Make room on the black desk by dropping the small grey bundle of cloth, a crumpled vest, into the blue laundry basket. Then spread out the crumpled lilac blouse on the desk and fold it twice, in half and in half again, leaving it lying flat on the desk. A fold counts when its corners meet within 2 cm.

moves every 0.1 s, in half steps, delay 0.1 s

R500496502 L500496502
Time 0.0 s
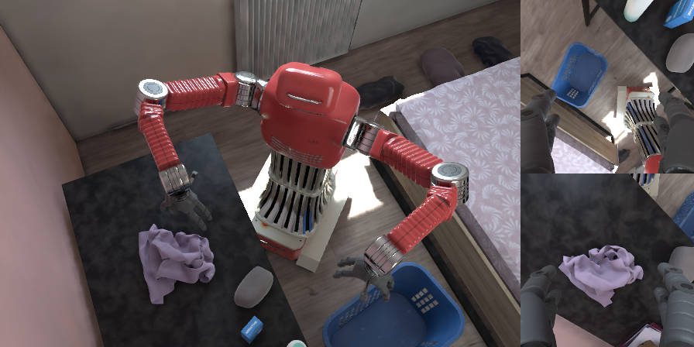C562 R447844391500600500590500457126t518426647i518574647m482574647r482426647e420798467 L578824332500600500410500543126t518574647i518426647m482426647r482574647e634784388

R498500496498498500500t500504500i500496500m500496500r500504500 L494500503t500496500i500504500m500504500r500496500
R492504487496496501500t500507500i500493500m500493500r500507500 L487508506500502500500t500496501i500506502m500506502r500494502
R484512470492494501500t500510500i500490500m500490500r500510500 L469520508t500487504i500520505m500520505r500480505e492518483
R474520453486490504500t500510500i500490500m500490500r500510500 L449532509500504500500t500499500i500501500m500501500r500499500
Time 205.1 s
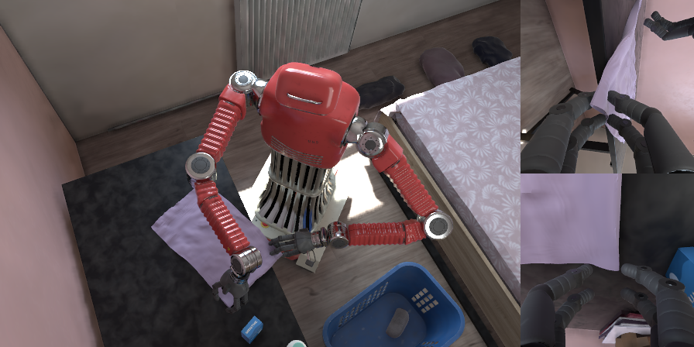C562 R479895334472591471571500430036t519474646i518526647m482526647r482474647e458835424 L519905382408537491463407497000t518505648i518491648m482492648r482507649e655870394

R500500500
R500506500
R502514500
R502520500
R502522500
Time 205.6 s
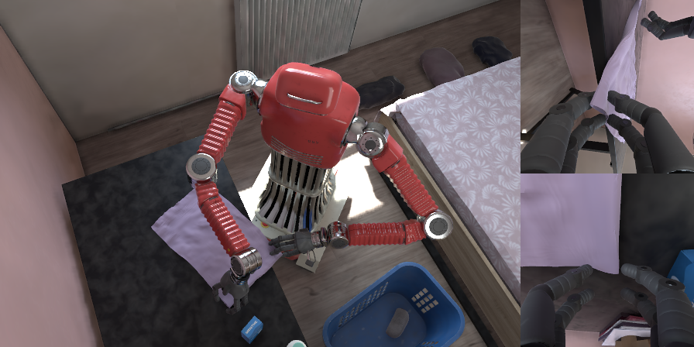C562 R479897334472591471571500430036t519474646i518526647m482526647r482474647e459836424 L519905382408537491463407497000t518505648i518491648m482492648r482507649e655870394

R502520500500498502500
R502514500
R502508500
hold
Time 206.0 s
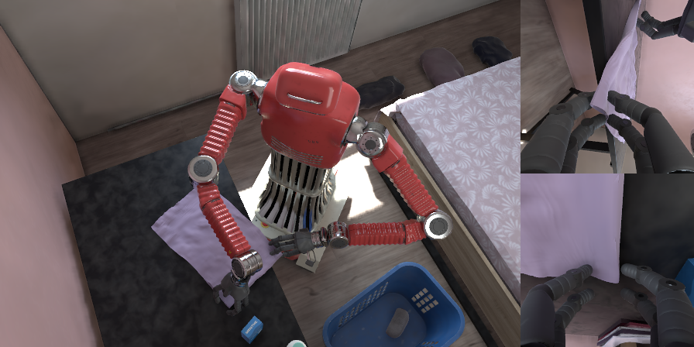C562 R479901333471591471572500431035t519474646i518526646m482526647r482474647e460839424 L519904383408537491463407497000t518505648i518491648m482492648r482507649e655870394

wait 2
R500506502i500499501m500498500r500502500
Rt500504501i500496501m500494500r500505500
R499506504r500505500
R495508507t500505500i500495500m500494500r500505500
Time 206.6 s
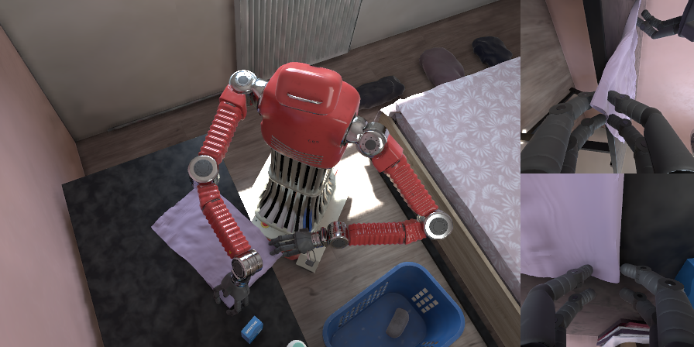C562 R479901333472591471572500431032t518477647i518525647m482522647r482477647e460839424 L519905383408537491463407497000t518505648i518491648m482492648r482507649e655870394

R495508507t500506500i500494500m500494500r500505500
R495508507t500505500i500494500m500494500r500505500
R493508507t500505500i500494500m500494500r500505500
R493508507t500505500i500494500m500494500r500505500
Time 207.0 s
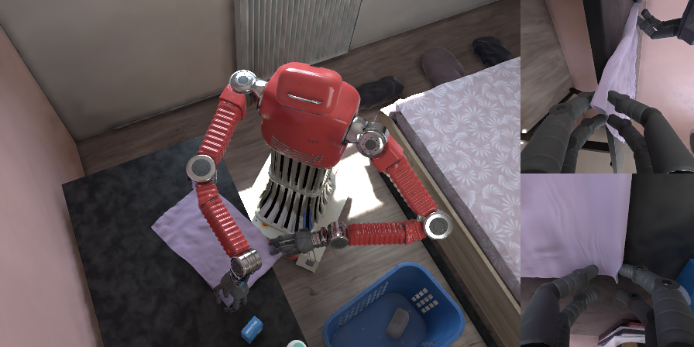C562 R478901334472591470572500431021t518483646i518520647m482515647r482483647e458839424 L519905383408537491463407497000t518505648i518491648m482492648r482507649e655870394

R493508507t500505500i500494500m500494500r500505500
R495508507m500494500r500506500e494496503
R493508507t500504501i500494500m500494500r500506500
R493508507t501504501m500494500r500506500
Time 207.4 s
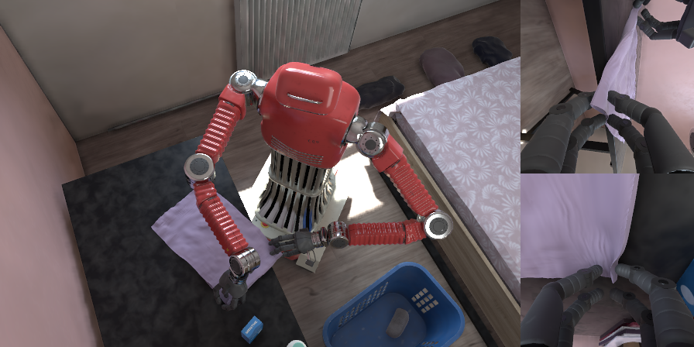C562 R478901335472591470572500431014t518487646i518518647m482509647r482488647e457838425 L519904382408537491463407497000t518505648i518491648m482492648r482507649e655870394

Rt501505500i500494500m500494500r500506500
Rt501506500i500493500m500494500r500506500
R498508502t500505500i500493499m500494499r500507499
Rt500505500i500493499r500508499
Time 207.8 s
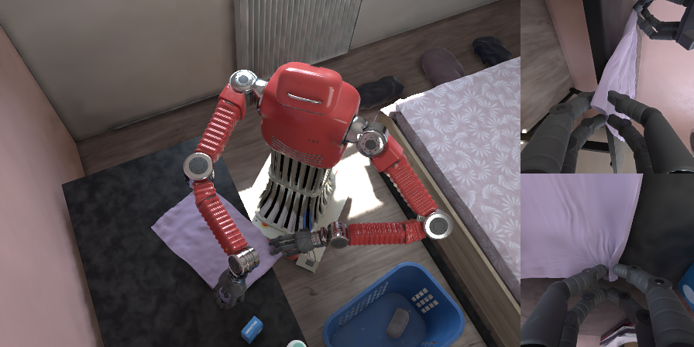C562 R477901336472591470572500431005t518493647i518514648m482505648r482492648e456838425 L519904382408537491463407497000t518505648i518491648m482492648r482507649e655870394

Rt500502499i500492499
Rt500500499
Rt500506497i500490496m500488494r500512494
Rt500517492i500477488m500474485r500525485
Rt500525485i500466479m500463474r500537474
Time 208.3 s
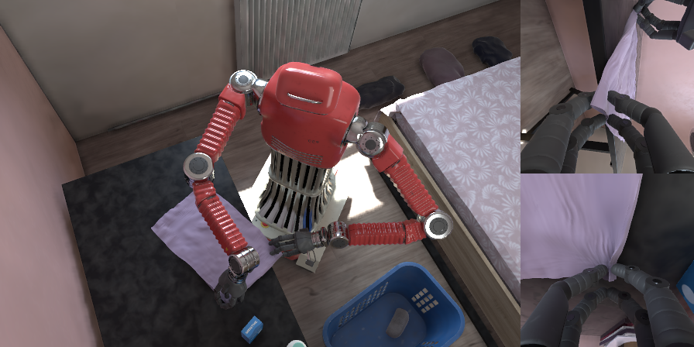C562 R477901336472591470572500431001t518494647i518512647m482505648r482494649e456838425 L519905382408537491463407497000t518505648i518491648m482492648r482507649e655870394

Rt501526484i500463476m500460471r500539471
Rr500538472
Ri500463477m500461472
hold
R497502504 L500490500498502498500
R495494505500502500500 L498482502496504499500
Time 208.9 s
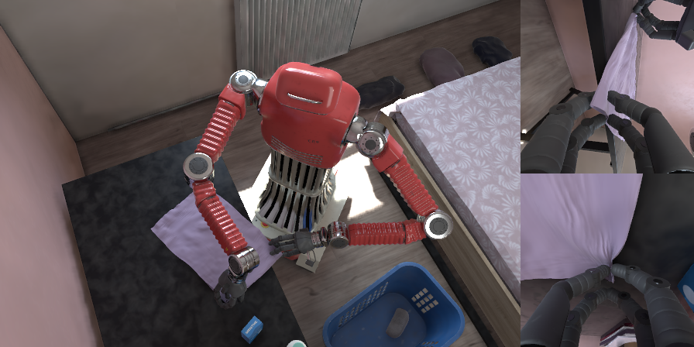C562 R477901336472591470572500431000t518497646i518512647m482505648r482495648e455838425 L519904382408537491463407497000t518505648i518491648m482492648r482507649e654869394

R493480507498502498500 L495470507490506497500
R489464511498500498500 L491458509481510496500
R484452516498500496500t500519489i500470483m500468479r500531480 L486450514475514493500
R481450521496500497500t500513494i500479490m500477487r500523488 L482450518473516491500
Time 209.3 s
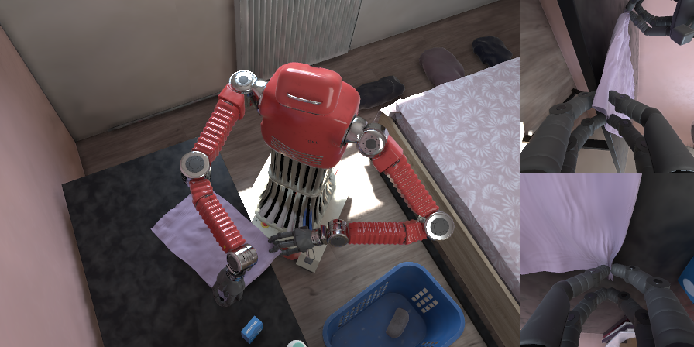C562 R475896337473591470572498430000t518497646i518512647m482505648r482495648e451835428 L518898384408539493461408509000t518505648i518491648m482492648r482507649e653865390

R477450523496500497500t500511495i500481492m500478489r500521489 L481452521469518492500
R475448525495500495500 L479454523467518492500e474474469
R473448526495500495500i500481491 L477456523467520492500
R473450528495500495500m500478488 L475456523469520492500
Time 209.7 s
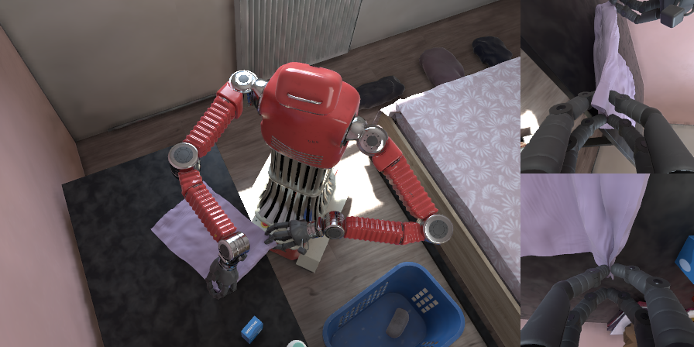C562 R470885342476591466572493430000t518497646i518512647m482505648r482495648e441830433 L513888388410543495458416535000t519505648i518491648m482492648r482507649e647859384

R473454528497500494500 L477458525469518492500
R471456528498500496500e462480531 L475460525467518492500
R472460530496500497500e462480533 L475466525467518492500
R468466532495500495500e459488538 L471468528467520492500
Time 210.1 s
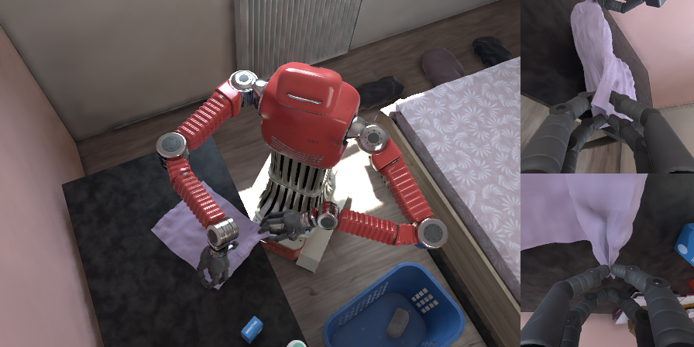C562 R464876348479591463571489431000t518497646i518512647m482505648r482495648e432826441 L508880393412547497461431560000t518505648i518491648m482492648r482507649e639855377

R466470535495500495500e459494540 L469472528469518492500
R464476535495500495500e461498539 L468478530469518492500
R464478535495500495500e461496543 L468480530467518492500
R464478537496500497500 L468478530467518492500
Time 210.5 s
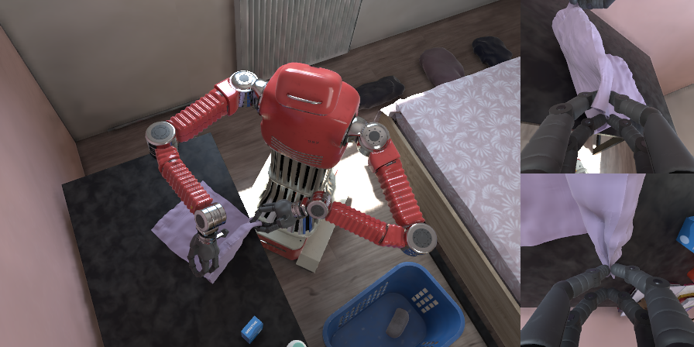C562 R456870355483590460571483431000t518497646i518512647m482505648r482495648e423825450 L501875399414552497467450580000t518504648i518491648m482492648r482507648e626851371

R464476537498500496500 L468478530467518492500
R464476535497500494500 L467478528469518492500
R468478532495500495500 L471480526471518492500i500541473
R473482528 L475482523475514493500
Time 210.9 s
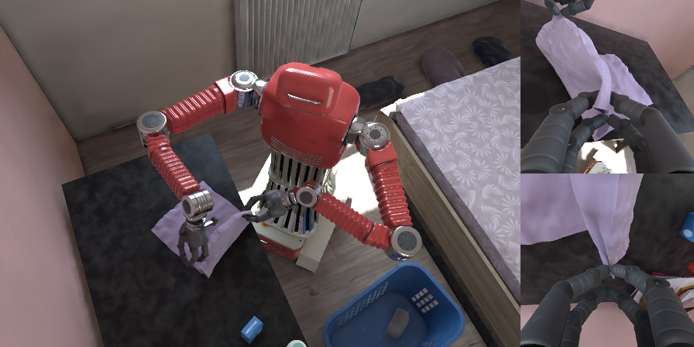C562 R450866362486589457570479432000t518497646i518512647m482505648r482495648e418825458 L495871405417555496476471592000t517504648i518491648m482492648r482507648e615847368

R482488520498502498500 L482486518483510496500t501472482
R489490511 L489492511490506497500e479482495
L497494506
L501496504
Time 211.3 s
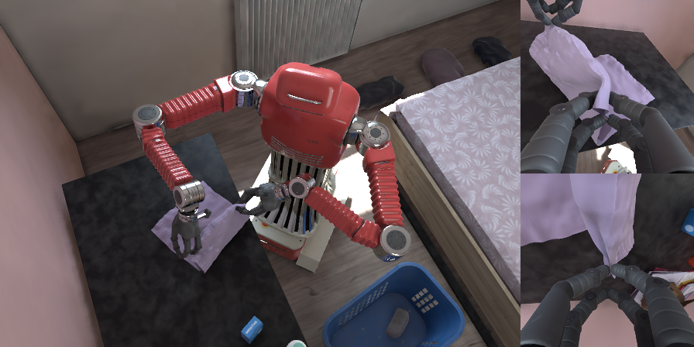C562 R445864366487589456569476432000t518497646i518512647m482505648r482495648e414825463 L491869408418558494482485597000t517504647i518491648m482492648r482507648e607842366

R500498502
hold
hold
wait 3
R495498507 L495500507496502499500
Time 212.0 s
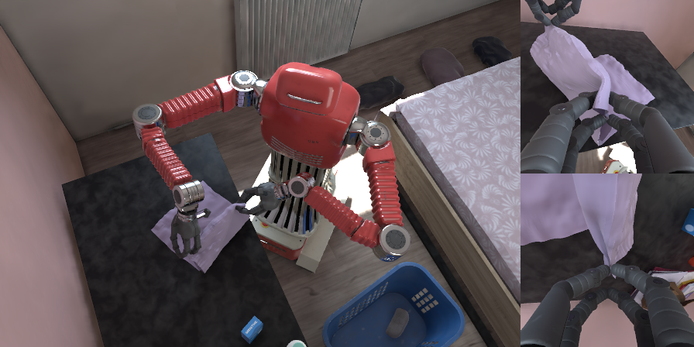C562 R445864366487589456569476432000t518497646i518512647m482505648r482495648e414825463 L491869409418558494483485597000t517504647i518491648m482492648r482507648e606841366

R488500514498500498500 L489502511490504497500
R475504525496498497500 L479508521483508496500
R466508535495498495500 L469512528479512495500
R455510542495500493500 L460516535473514493500
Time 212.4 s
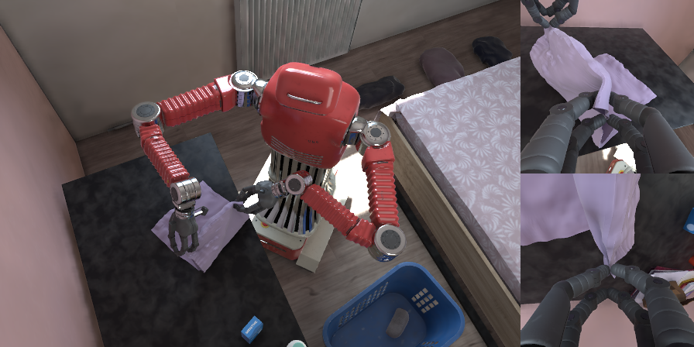C562 R441865370489588454569474433000t518497646i518512647m482505648r482495648e410827471 L487871412420559493487494599000t517504647i518492648m482492648r482507648e597840366

R451510545495500493500e473512568 L457518540471516492500
R448514549495500493500e474512576 L455522544468516490500
R448518549493500493500e478514578 L455522542466516490500
R452524547493500493500 L457528538466516490500
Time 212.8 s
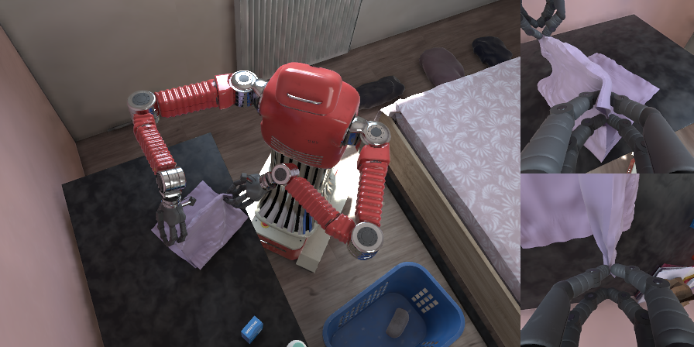C562 R432868378493587451568468434000t518497646i518512647m482505648r482495648e406829483 L479875419422562489497514599000t517504647i518492648m482492648r482507648e583838367

R455532542493500493500 L460532535468516490500
R461542539495500495500 L466536533468516490500e427486526
R464548535495500495500 L469540528468518490500e435486527
R468548532493500495500 L473540526471516492500e441492528
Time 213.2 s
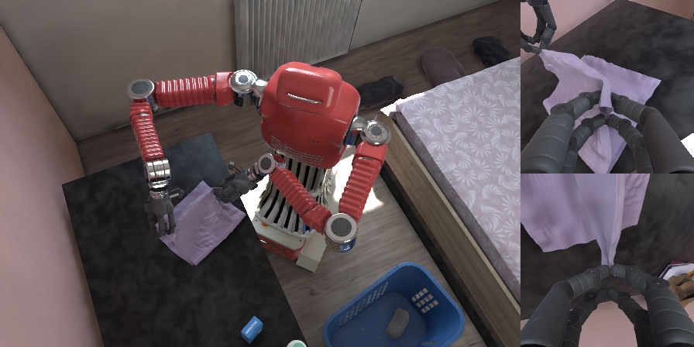C562 R421877388497584446566461436000t518497646i518512647m482505648r482495648e402835501 L469884427425564482513540591000t516504647i518492648m482492648r482507648e562834374

R468546532493500495500 L473536526473514493500
R470544530495500495500 L475532523477512493500
R473538528498500496500 L477526521481510494500
R475536525498500496500 L479522521485508496500
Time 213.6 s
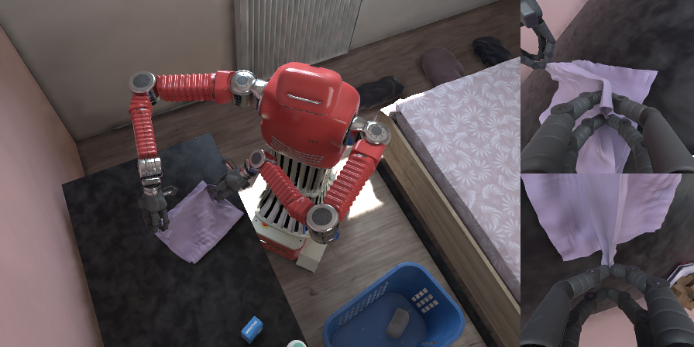C562 R415886394500582443564456437000t518497646i518512647m482505648r482495648e402837509 L464891431427564478523554581000t516504647i518492648m482492648r482507648e553834379

R477532523 L479518523487506496500
R481528521498500498500 L482516520490506497500
R484522518498500498500 L486512516492506497500
R488516514 L489508511494504499500
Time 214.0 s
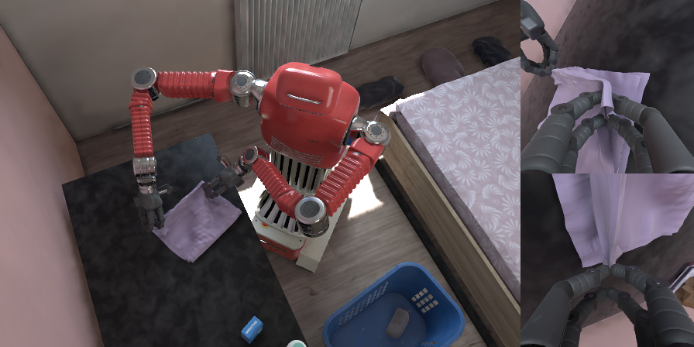C562 R410894400502581441564454438000t518497646i518512647m482505648r482495648e403839516 L459896436427564475529561573000t516504647i518493647m482492648r482507648e544834386

R493508509 L493504509496502499500
R497502504
hold
hold
